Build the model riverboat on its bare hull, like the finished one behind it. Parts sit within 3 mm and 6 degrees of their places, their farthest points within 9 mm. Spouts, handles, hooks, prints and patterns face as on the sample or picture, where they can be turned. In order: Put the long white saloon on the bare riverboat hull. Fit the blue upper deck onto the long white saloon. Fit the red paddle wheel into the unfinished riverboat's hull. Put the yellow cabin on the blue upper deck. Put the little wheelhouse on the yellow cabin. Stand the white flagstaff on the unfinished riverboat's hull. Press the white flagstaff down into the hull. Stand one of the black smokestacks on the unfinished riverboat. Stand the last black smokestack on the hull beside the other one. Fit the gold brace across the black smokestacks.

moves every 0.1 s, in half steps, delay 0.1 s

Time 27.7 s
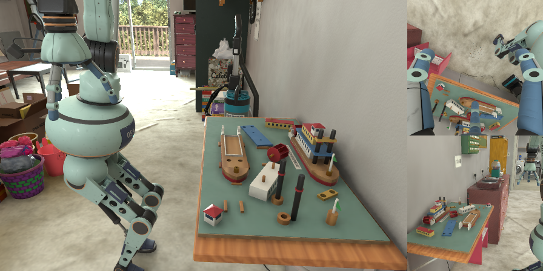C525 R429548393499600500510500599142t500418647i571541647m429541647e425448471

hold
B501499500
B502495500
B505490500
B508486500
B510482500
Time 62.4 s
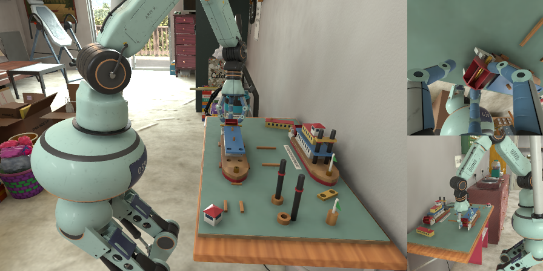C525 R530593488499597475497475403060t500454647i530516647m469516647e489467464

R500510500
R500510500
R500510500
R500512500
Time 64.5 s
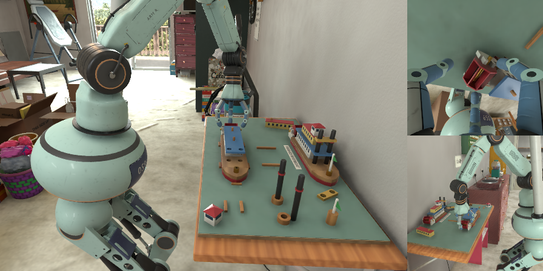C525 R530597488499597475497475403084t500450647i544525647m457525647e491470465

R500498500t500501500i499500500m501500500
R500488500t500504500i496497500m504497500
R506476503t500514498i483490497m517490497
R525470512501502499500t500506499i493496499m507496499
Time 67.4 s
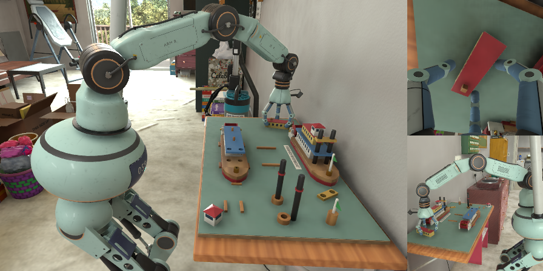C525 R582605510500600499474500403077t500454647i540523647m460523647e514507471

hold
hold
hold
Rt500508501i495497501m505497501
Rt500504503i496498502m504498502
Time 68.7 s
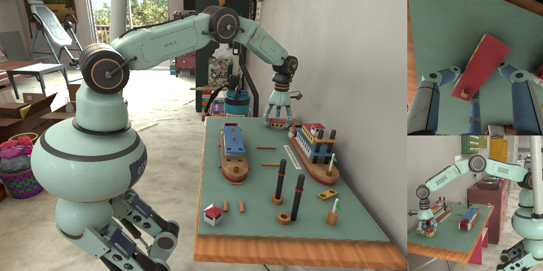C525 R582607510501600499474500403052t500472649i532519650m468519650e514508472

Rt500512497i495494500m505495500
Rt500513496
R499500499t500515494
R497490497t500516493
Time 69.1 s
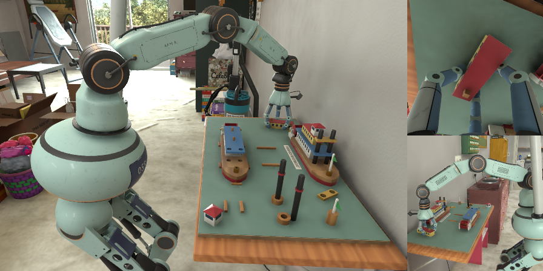C525 R582606510501600499474500403050t500475649i531520651m469520651e514508472

R496476493
R481464477500490500500
R461460457500476500500
R447460440500456500500
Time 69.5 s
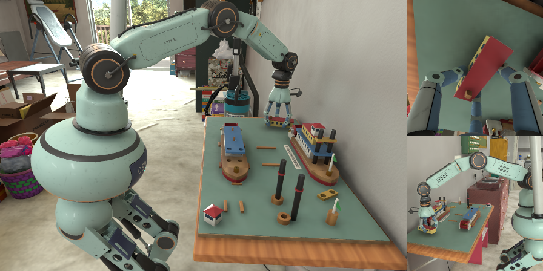C525 R580602508501600499477500403050t500477648i531522651m469522651e512502470

R439462428499440501500
R437468427499432501500
R440470430500426500500
R443474433499424501500
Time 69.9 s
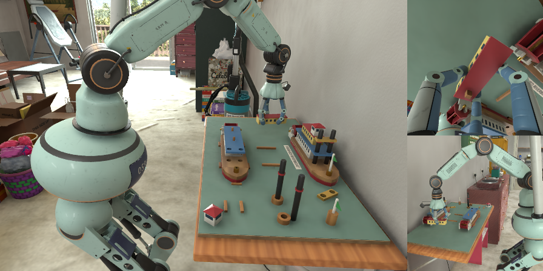C525 R567594493501600499518499402050t500477648i531522651m469522651e505482460

R443476436499426501500
R444478437499426501500
R443480433499424501500
R440480433499426501500
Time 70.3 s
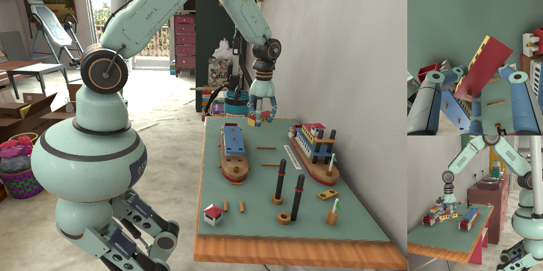C525 R554589479501600500569499428050t500477648i531522651m469522651e496468452

R437480430499426501500
R436482426499430501500
R433486423499436501500
R443492433499458501500
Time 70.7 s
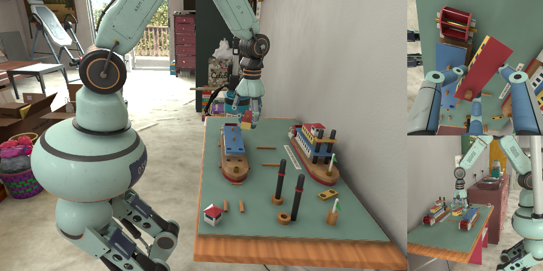C525 R540585463501600500597499475050t500477648i531522651m469522651e485458443

R455496448499476501500
R472502469
R486508483
hold
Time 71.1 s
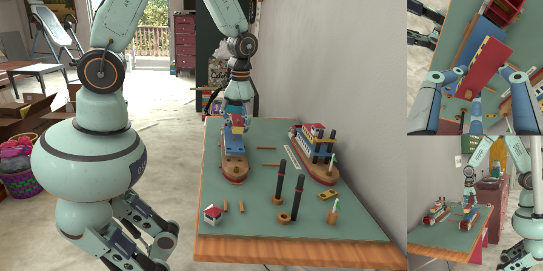C525 R530584452501600500600499497050t500477648i531522651m469522651e478453437

R499502499
hold
R500500500
hold
hold
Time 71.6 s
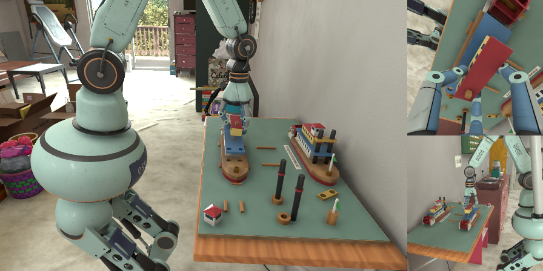C525 R529585451500600499600500497050t500477648i531522651m469522651e478453437

R500502500500500497500
R494504500500500494500
R492506500502500493500
R493506498502500493500
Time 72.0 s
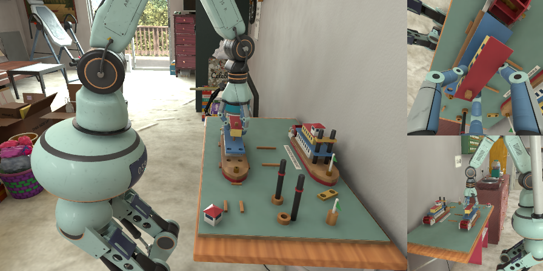C525 R528585451503600500600497497050t500477648i531522651m469522651e478453437

R496506499500500494500
R497508500
R500510500
R500510500
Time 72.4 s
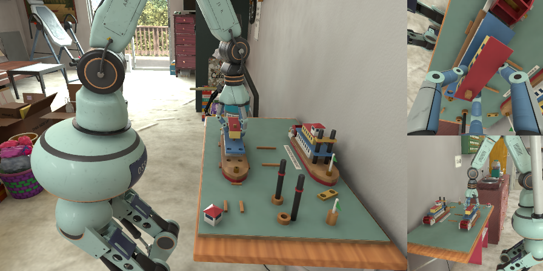C525 R528587451507600500600493497050t500477648i531522651m469522651e477453437

R500510500
R500510500
R500510500
R500510500
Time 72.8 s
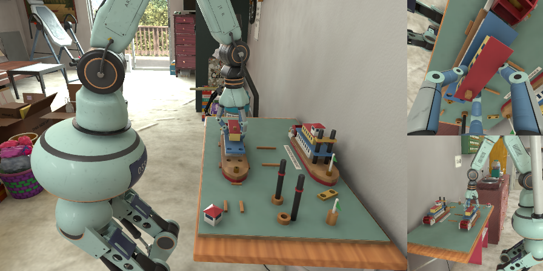C525 R528589451506600500600494497050t500477648i531522651m469522651e479454438

R500512500
R500512500
R500508500
Rt500509499m503494500
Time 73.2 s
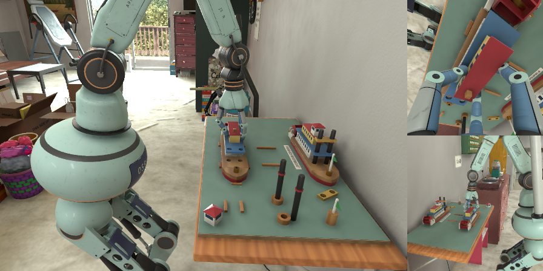C525 R528591451507600500600493497050t500477648i531522651m469523651e480455438

R500508500t500508499i496493499
hold
Rt500510497m503494499
R500508500t500505499i498496500m502497500
R500504500t500499500i500499500m500499500
Rt500497500i502501500m498501500
R500504500t500496499i504502499m496502499
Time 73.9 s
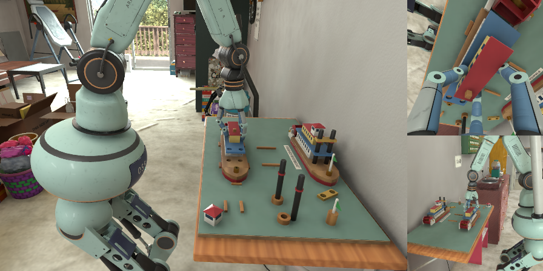C525 R528591451506600500600494497051t500477649i531523652m469523651e480455438

Rt500489499i506501498m494502498
Rt500477497i513503495m487503495
Rt500477497i506500496m490501495
Rt500490499i500498498m499497498
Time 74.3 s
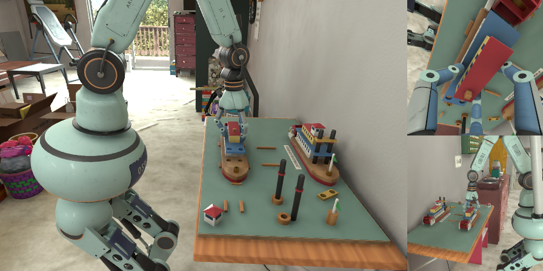C525 R528591451506600500600494497067t500464648i537524649m463525649e481455438

Rt500502500i496497499m504496499
Rt500506501i497497500
Rm504497500
Ri498498499m504497500
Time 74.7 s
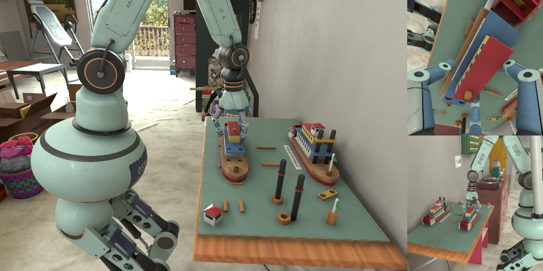C525 R528591451506600500600494497072t500457646i538523647m461523646e481455438

R500496500m504497500
R500486500i498498500m504497500
R499472499i499498500m503497500
R497452497i500499500
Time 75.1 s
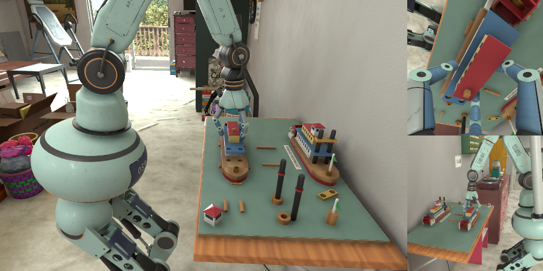C525 R528590451506600500600494497067t500458647i536521646m464521647e480454438

R496442487
R489456452500506500500m500499500
R484480418501512501500m499501500
R480496402501518501500m498501500
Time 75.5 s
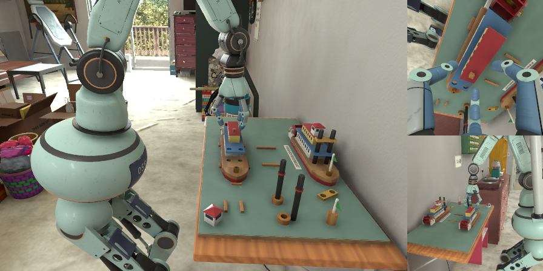C525 R526580446507600500600493495065t500458647i536520646m466519647e470449434

R479504398500522503500
R477508402500524503500m499501500
R479510401500528503500
R477514399500530503500
